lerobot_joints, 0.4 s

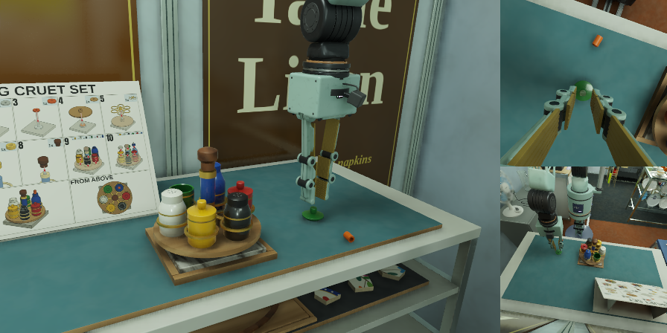R joints 3 40 105 0 35 -13, 785 -39 78, 0 0 -100, -17 98 0, 29. Torso joints 161. Camera 174 451 381, 83 -45 -32, -47 -88 3
{"j1.pos": 3.0, "j2.pos": 40.0, "j3.pos": 105.3, "j4.pos": 0.1, "j5.pos": 34.8, "j6.pos": -13.1, "grip.pos": 17, "t1.pos": 160.8}

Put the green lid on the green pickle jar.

{"j1.pos": 3.0, "j2.pos": 41.5, "j3.pos": 105.7, "j4.pos": 0.0, "j5.pos": 32.8, "j6.pos": -13.0, "grip.pos": 17, "t1.pos": 160.7}
